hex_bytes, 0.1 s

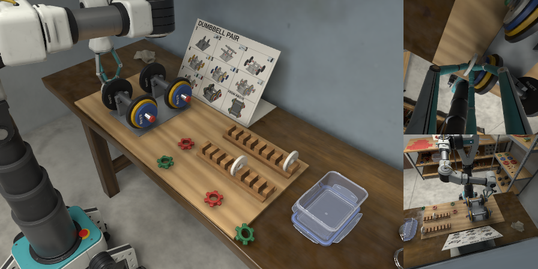R -361 673 1070, -3 100 4, 70 5 -71, 5, tips 0 -12 199, 5 5 197, -5 5 197. Base. Camera 797, 0 66 75, 100 0 0

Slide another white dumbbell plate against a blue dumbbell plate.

80180A7C9800800800F628007B181A85A8328207A6837820800800800
